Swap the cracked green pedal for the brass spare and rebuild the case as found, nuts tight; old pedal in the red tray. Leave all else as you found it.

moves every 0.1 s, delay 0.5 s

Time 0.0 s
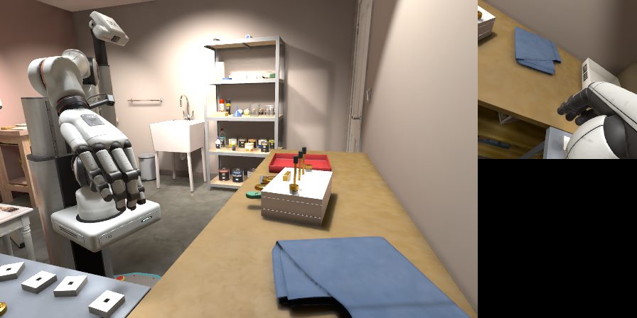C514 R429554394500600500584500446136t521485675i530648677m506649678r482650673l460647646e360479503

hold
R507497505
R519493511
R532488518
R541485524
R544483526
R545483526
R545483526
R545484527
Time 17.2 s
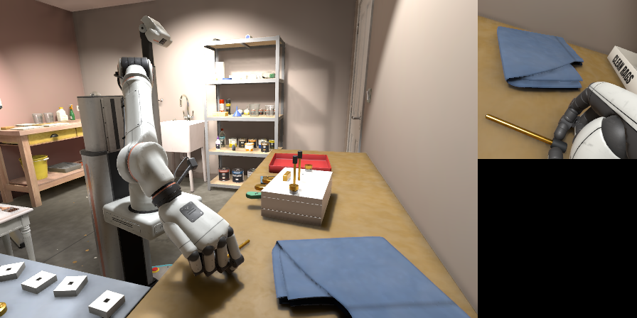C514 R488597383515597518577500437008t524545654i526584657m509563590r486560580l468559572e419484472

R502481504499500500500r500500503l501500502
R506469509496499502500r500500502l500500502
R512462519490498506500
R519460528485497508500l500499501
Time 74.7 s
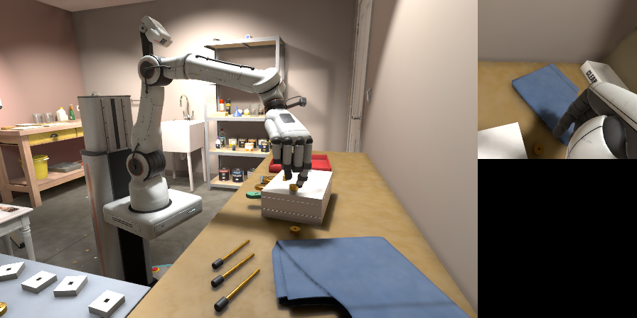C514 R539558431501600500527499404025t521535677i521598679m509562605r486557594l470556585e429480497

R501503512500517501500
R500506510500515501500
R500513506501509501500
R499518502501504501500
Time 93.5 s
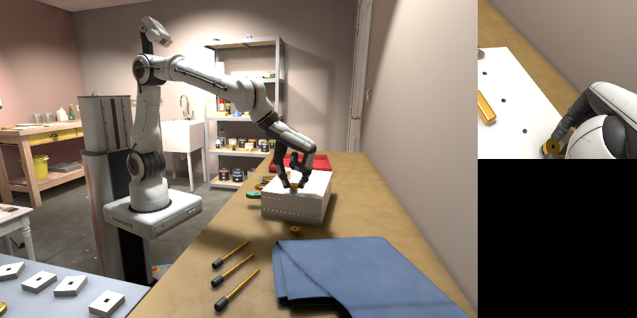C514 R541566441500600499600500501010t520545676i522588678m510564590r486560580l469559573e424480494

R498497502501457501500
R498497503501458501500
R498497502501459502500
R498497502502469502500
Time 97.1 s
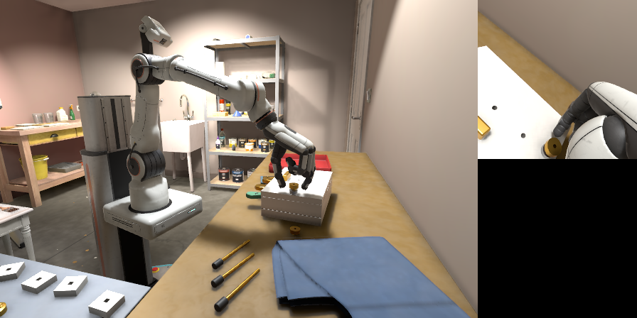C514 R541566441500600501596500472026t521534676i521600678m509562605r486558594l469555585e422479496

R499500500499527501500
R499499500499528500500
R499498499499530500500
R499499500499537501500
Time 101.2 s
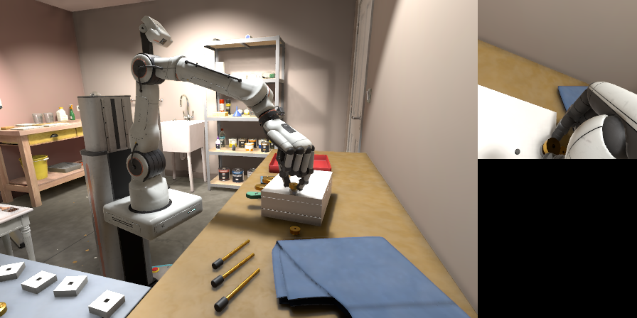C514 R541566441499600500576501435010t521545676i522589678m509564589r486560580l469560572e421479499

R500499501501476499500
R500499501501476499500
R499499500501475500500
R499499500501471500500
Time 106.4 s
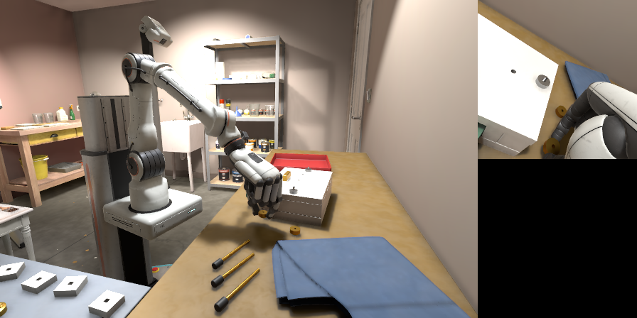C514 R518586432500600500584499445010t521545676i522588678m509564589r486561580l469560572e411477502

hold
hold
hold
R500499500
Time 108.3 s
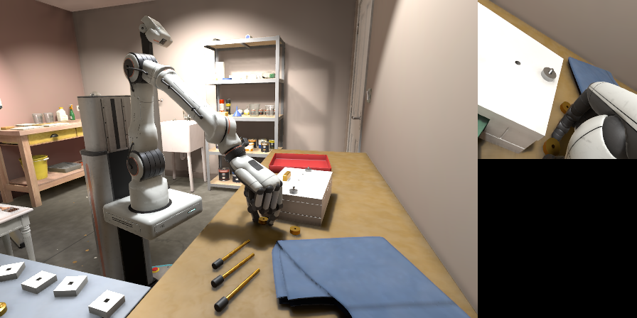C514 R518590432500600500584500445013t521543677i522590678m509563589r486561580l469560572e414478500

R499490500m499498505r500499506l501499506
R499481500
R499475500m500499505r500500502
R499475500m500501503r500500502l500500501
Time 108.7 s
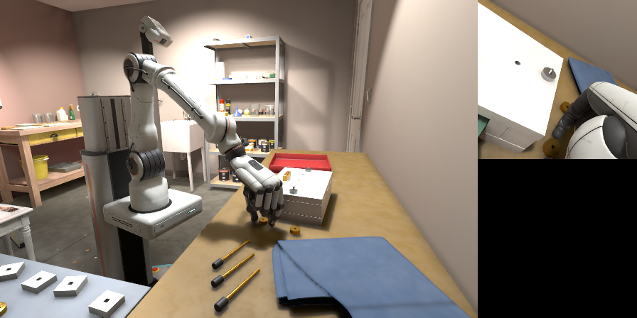C514 R518590432500600500584500445020t521538677i522595678m509563594r486559585l469558575e414478500

R500478500l500500501
R500484501m500501502
R500492500m500501502
R499497500
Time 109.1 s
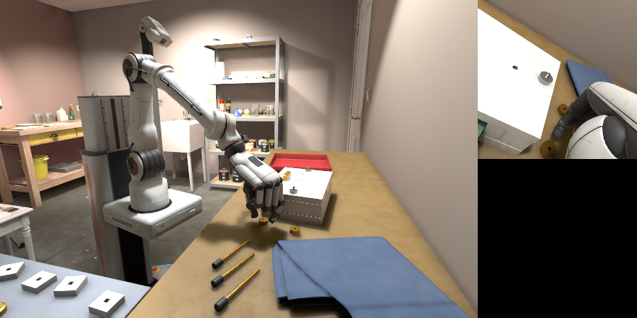C514 R518586432501600500584499445019t521538676i522596679m509560601r486557592l470556583e412478502

hold
hold
hold
Rt500494501i500507501m499501505r500500501
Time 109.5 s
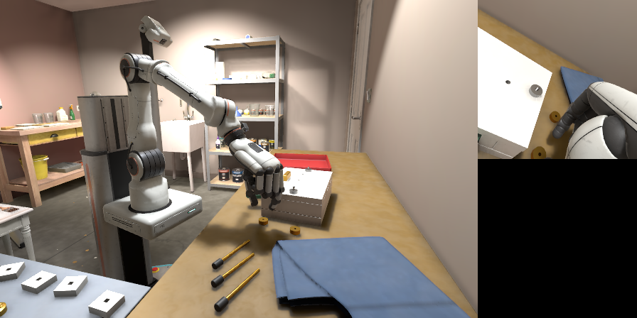C514 R518577432500600500584499445019t521538676i522596679m509561604r486557594l470555585e409477504

Rt500478503i500519502m498503527r500497516l501497507
Rt500460502i500540501m497531559r498510552l501500536
Rt500457498i503541498m497576564r495563575l496533565
Rt501468495i507529496m499573541r496592557l489583555
Ri507513497m500547512r498579523l489588522
Rt500494498m500523500r501531501l494555495
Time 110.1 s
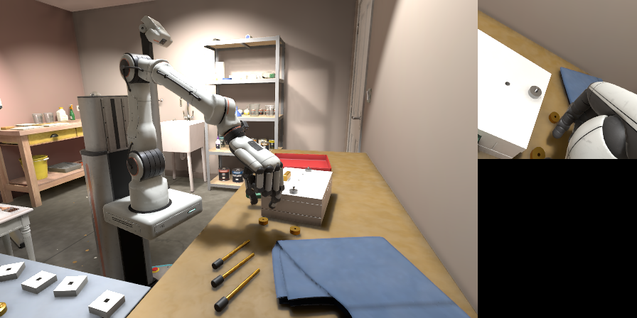C514 R518577432500600500584500445021t521537677i522597679m509561606r486557594l470555585e409477504

Rr501511498l500519492
Rl500506497
R500496500t500509502i500494501m500496500r500499499l500501500
R501486501t500515502i500489501m500488500r500490500l500495503
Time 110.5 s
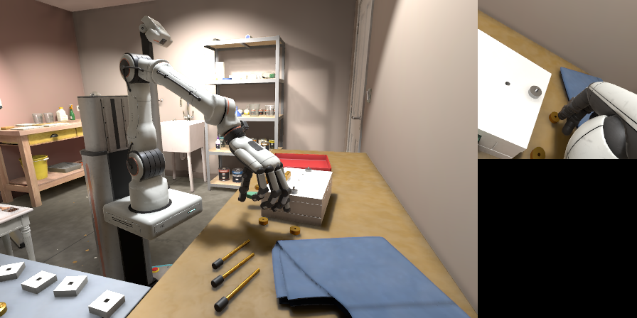C514 R518577432500600500584500445123t521491677i525643678m505626678r482611673l466589653e409477504

R502474504t500517501i500486500r500488500l501492504
R506464512499498499500t500512500i500489500m500489500r500488500l501493504
R511463522499496499500t500510500i500489500m500488500r500488500l501492504
R517472531499495499500t500512500i500488500m500488500r500488500l500492503
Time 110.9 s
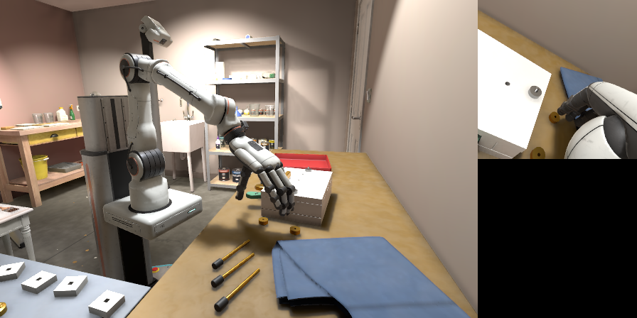C514 R518577432500600500584500445136t521485675i529648677m505649678r483648673l460646647e409477504

R521484538500495499500t500513500i501489500m500488500r500488500l500490504
R522493541500495498500t500511500i501489500m500488500r499488500l500492502
R523498543499494498500t500509500i500488500m500488500r499488500l500489502
R523500543499493498500t500509500i500488500m500488500r500488500l500487500
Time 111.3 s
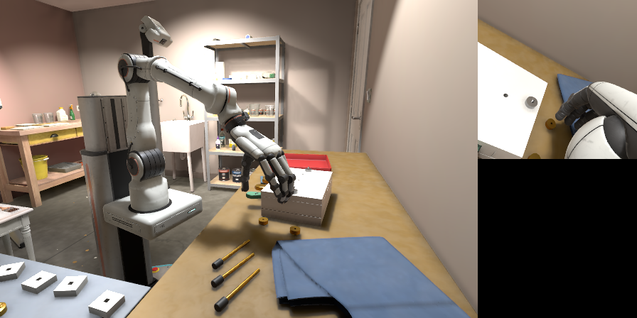C514 R519567435501600499584499446110t521503677i529632678m506636678r483636673l461639650e406477506

R523501543500494497500t500508500i500488500m500488500r500488500l500489500
R522500539500494497500t500508500i500488500m500488500r500488500l500490500
R518501533500495498500t500509500i500488500m500488500r500488500l500488500
R512506523501497498500t500510500i500495500m500494500r500495500l500489500
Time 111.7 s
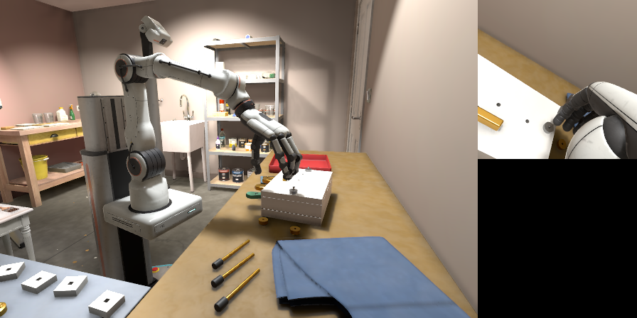C514 R528558451503600498588496452081t521517677i530618678m506620678r483620673l461627655e403477507

R506509512501498498500t500509500i500495500m500494500r500495500l500489500
R502507504501499499500t500502499i500496499m500498499r500497500l500495500
Rt501512497i500490498m500494499l500497500
Rt500501500i500499500m500499500
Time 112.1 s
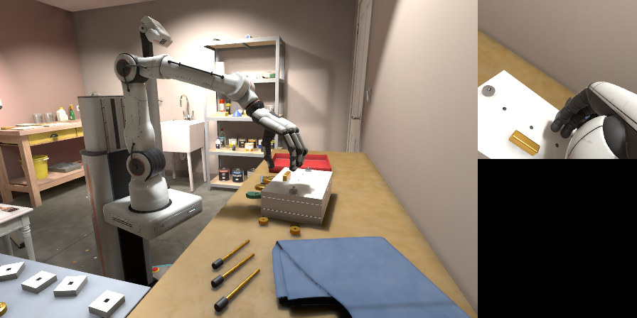C514 R538558469506600496592493461055t521527677i530603678m506604678r482604673l461612655e404477506

Rt500510498i500497499m500497499
Rt499496501i500505501m500501500
hold
R499504500
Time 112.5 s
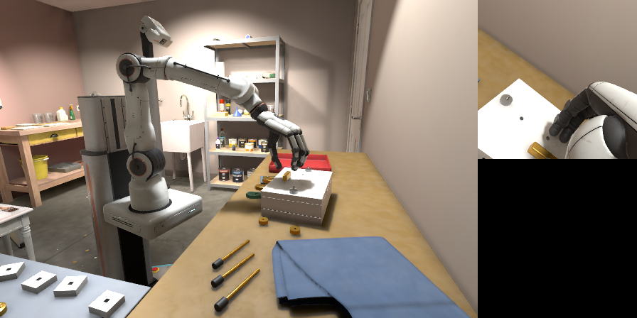C514 R542561476508600496593491464037t522537677i530594678m506596678r482596673l461599655e406477505

R499512500t500498501
R499516500
R499516499
R499511499
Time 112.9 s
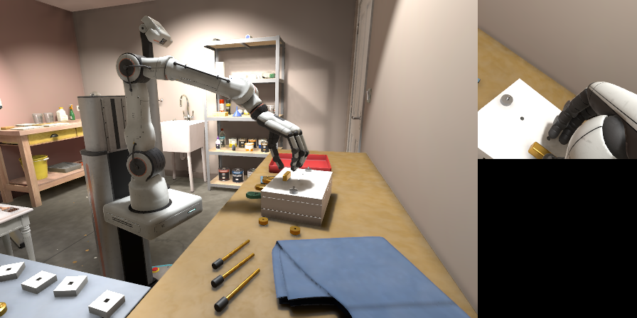C514 R542561476508600496593491464026t522544675i530590677m506593677r482595673l461598655e406477505

hold
hold
R499500500
hold
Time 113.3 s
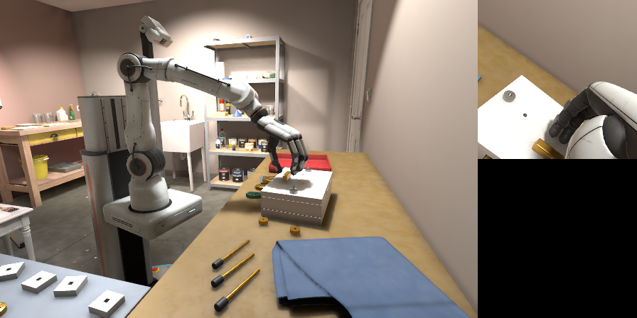C514 R542566476508600496593492464034t521539677i530594678m506594677r482595673l461598655e407477505

R499501500
hold
Rt501500500
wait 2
Rt501505500i500496500m500496500r500495500l500495500
hold
Rt500505500i500495500m500496500r500495500l500494500
Rt500505500i500495500m500496500r500495500l500494500
Ri500495500m500496501r500495500l500494500
Rt500505500i500495500m500496501r500495500l500494500
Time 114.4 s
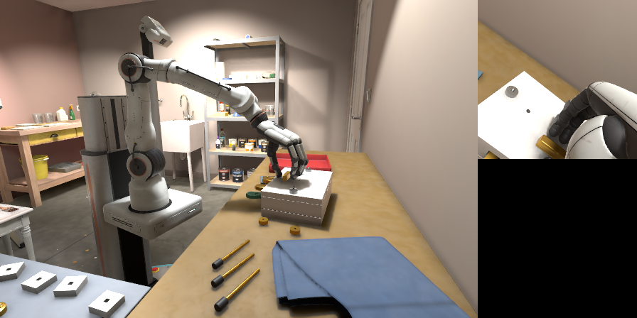C514 R542569476508600496593492464034t521539677i530594678m506594677r482595673l461598655e408477505

Rt500505500i500495500m500495500r500495500l501494500
Rt500505500i500495500m500494500r500495500l501494500
Rt500506500i500499500m500494500r500495500l500494500
Rt500501500m500498500r500495500l500494500
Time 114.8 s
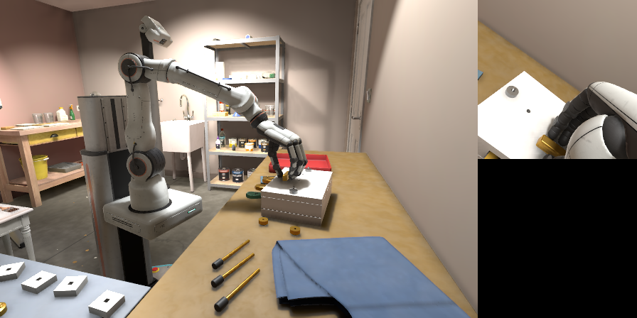C514 R542569476508600497593492464024t521544677i530589678m506589677r482589673l460591655e408477505

Rt501513496i499493498m500497498r500496500l500498500
Rt502525490i499486495m500494496
Rt504534486i499481493m501491495
Rr501495498
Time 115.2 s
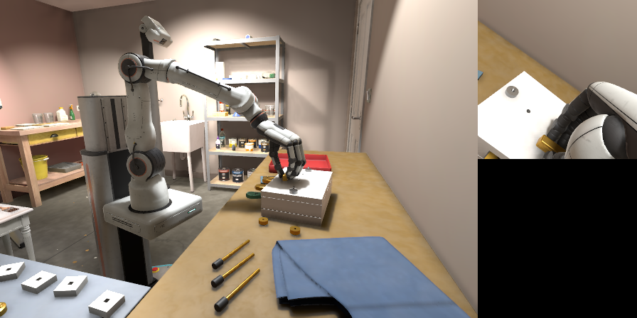C514 R542569476508600496593492464014t521548677i530583678m506583678r482582673l461583655e408477505

R499499499499500499500t503532487
R499498500498500496500m500491496
R498495500498500495500
R498493500498500496500
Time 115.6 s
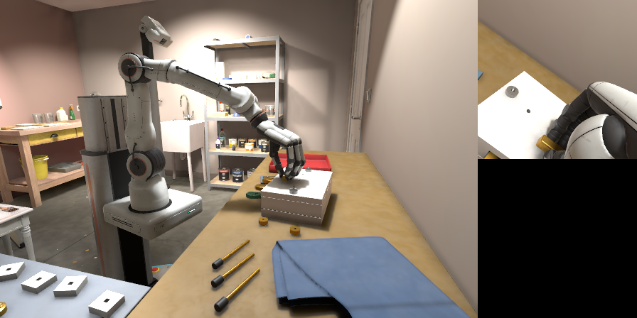C514 R542569476508600496593492464011t521550677i530582678m505582678r482578673l461579655e408477505

R499492500499500497500
hold
hold
R499495499
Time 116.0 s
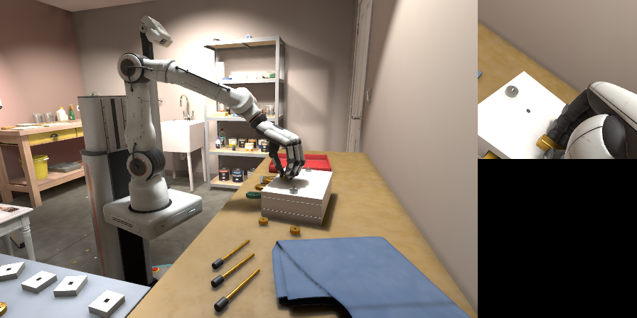C514 R542569476510599495593489464009t522551676i530582678m506582678r482576672l461579655e407477505

hold
hold
R499491500
R499484500499500498500i498480492m501490495
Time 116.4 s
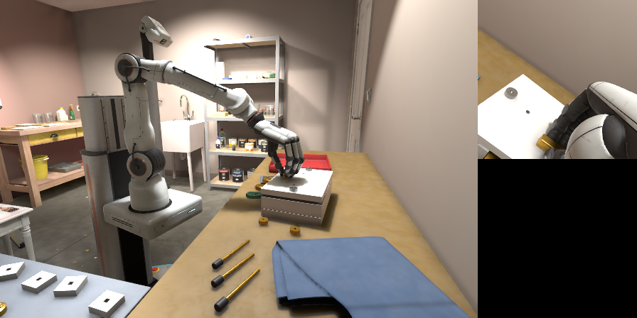C514 R542567476514599494592485464010t522552676i530583678m506582678r482576672l461579655e404477506

R499479500
R499479499
R499479499
R499481499
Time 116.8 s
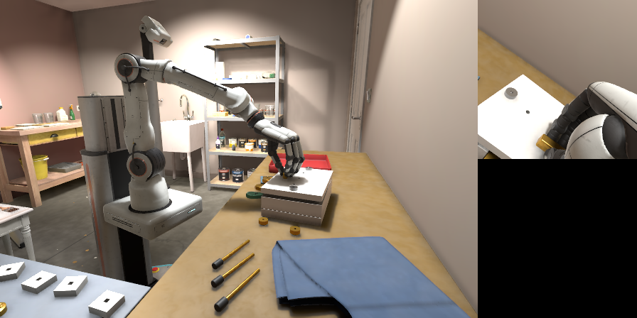C514 R542567476513599494592485464010t522552676i530583678m506582678r482576672l461579655e404477506

R499488500
R499494500
hold
hold
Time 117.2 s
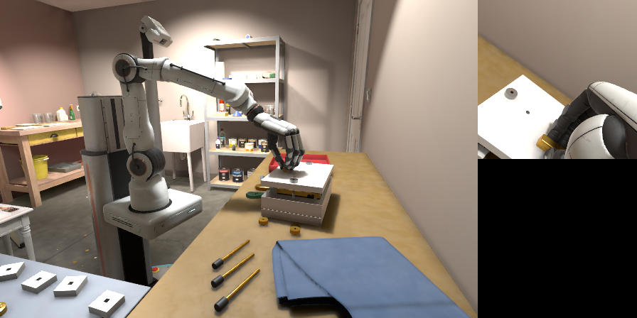C514 R542560476514599493592484464010t522552676i529583678m506582678r482576672l461579655e402478506

Rt502530488
hold
R501495498
R504491497
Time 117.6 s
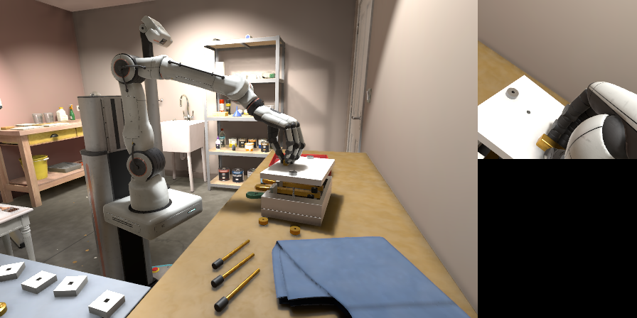C514 R542555476514599493592484464009t522552676i529583678m506582678r483576672l461579655e401478506

R511490493500499499500
R519493489500498499500
R525498486500498499500
R528499484500498499500
R529498483500498498500
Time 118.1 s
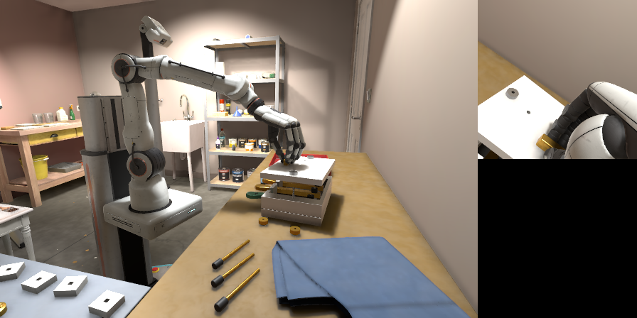C514 R543555475514599494592484464009t522552676i529583678m506582678r483576672l461579655e401478506

R530498482500498498500
R529498483499498498500
R530498483499498498500
R529497483500498497500
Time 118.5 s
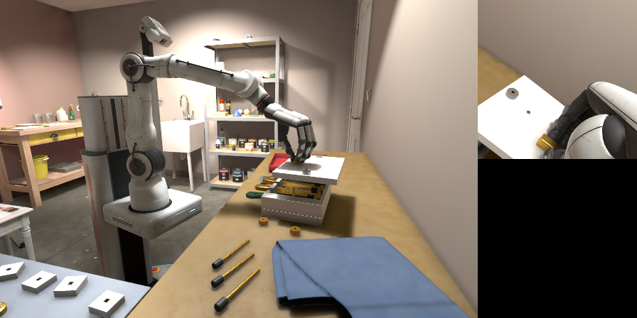C514 R552553471514599495593485467009t522552676i529583678m506582678r483576672l461579655e410477505

R529497483500498497500
R529497484500498498500
R529498483500498498500
R528500483t501530489i499479492m500489495r500498499
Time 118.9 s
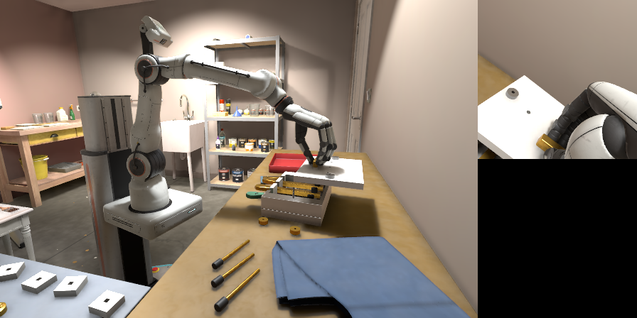C514 R566554463514599495594486470009t522552676i529583678m506582678r483576672l461579655e424479500

R527504484500498497500
R522512488
R513522492
R505529497
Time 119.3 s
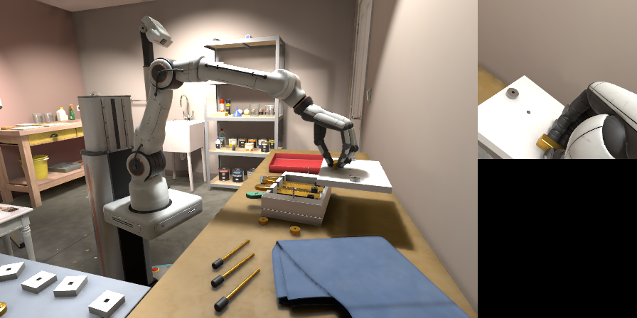C514 R579554456514599497595486473009t522552676i529583678m506582678r483576672l461579655e438483495

R500530499
R498529500
R498527500
R498523500
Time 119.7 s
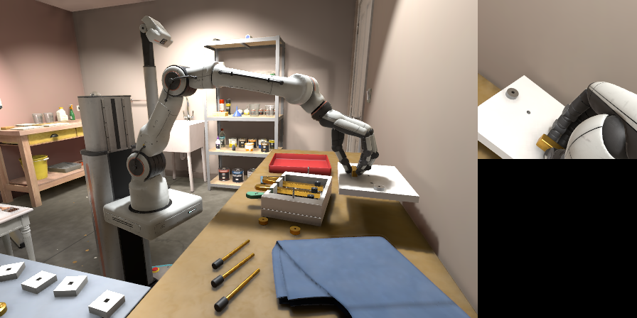C514 R590559450514599498596485475009t522552676i529583679m506582678r482576672l461579655e450490490

R499518500
R499514500
R498512500
R498509499t500529488
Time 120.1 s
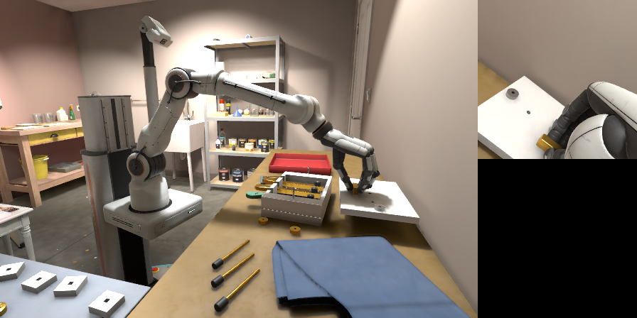C514 R591573449515599498596485475009t522552676i529584679m506582678r482576672l461579655e453492488

R498507499
R499504500
R499500500
hold
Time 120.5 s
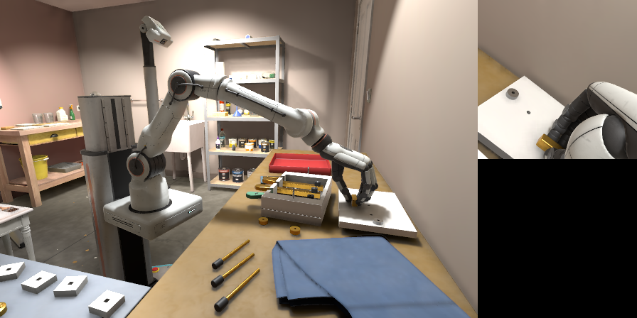C514 R591582450515599498596484475009t522552676i529584679m506582678r482576672l461579655e455493488

hold
R499501500500500500500t500515495i500489496m500494497r500499500
Rt500499500i500499500m500499500r500499500
Ri500501500m500501500r500501500l500501500
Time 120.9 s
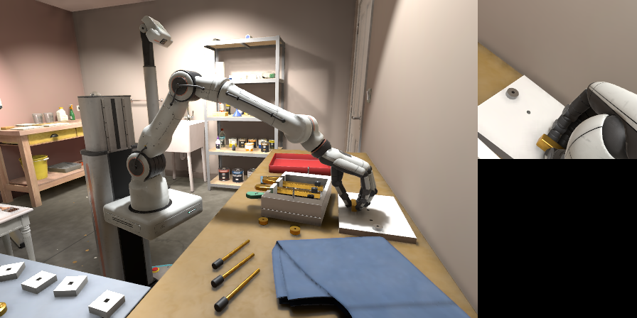C514 R591586449516599498596484475009t522552676i529584679m505582678r482576672l461579655e456494487

Rt500499500i500502500m500502500r500502500l500502500
Rt500498500i500502500m500502500r500503500l500503500
Rt500497500i500502500m500503500r500504500l500504500
Rt500490500i500507499m500507499r500509500l499512500
Rt499488500i500506499m500507499r501512500l499513500
Rt499487501r500511500l501510500
Rt499489501l501504500
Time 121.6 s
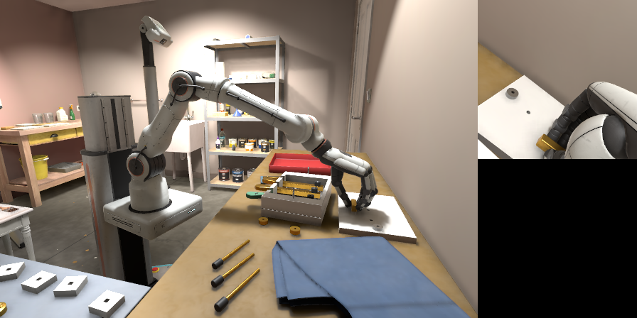C514 R591586449515599498596484475013t522551676i529586679m505584679r482577672l461580655e456494487

R498494500t499491501
R498481500t500492501
R498467500t500499501
R498459500t501505500
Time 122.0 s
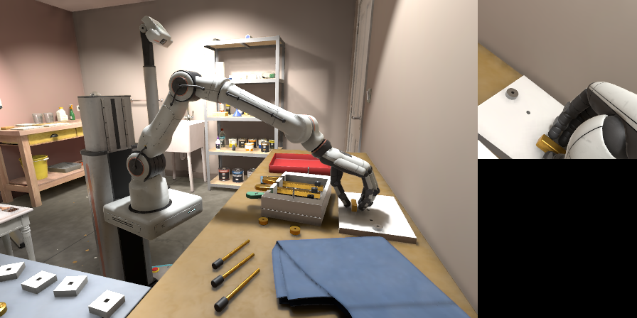C514 R591586449516599498596484475024t522546675i529591678m505590678r482586672l460591655e456494487

R499462500t500506500
R499470500t500505500
R499481500
R499491500
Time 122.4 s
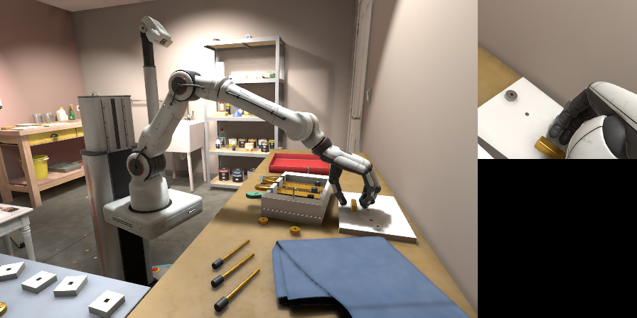C514 R591582449516599498596484475036t521535676i529593678m505592678r482593672l461595655e455493487

hold
hold
hold
Rt500498500i500502501m500499500
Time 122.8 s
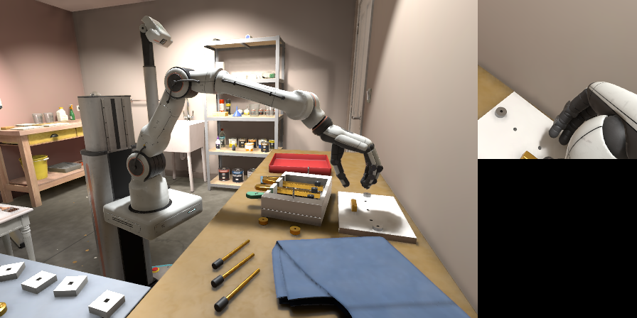C514 R591567449516599498596484475031t521540677i529593678m505592678r482593672l461595655e452491489

Rt500487502i499516503m501490494r501493497l500499499
Rt499467503i496536503m502471466r502474479l505482492
Rt500457500i493543499m503470442r503466453l509465471
Rt501459497i494537495m502483446r503474432l509464447
Rt501474496i496521495m501500466r502492448l504482445
Rt500487497m501501485r501499477l501496462
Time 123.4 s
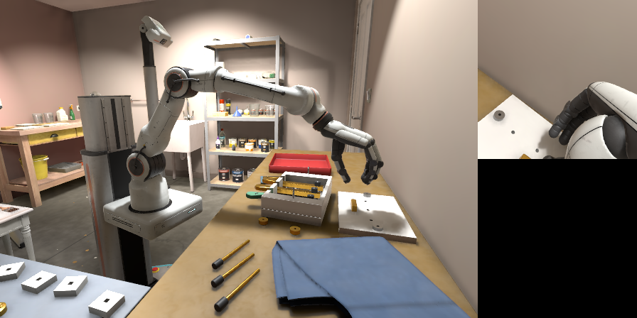C514 R591565449516599498596484475031t521541677i529593678m505592678r482593672l461595655e452491489

Rm500500493r500498495l500500487
Rm500500497r500500497l500500497
R497495500500501500500t500507501i500495501r500502495l500500497
R493488500500504501500t500513501i500489501
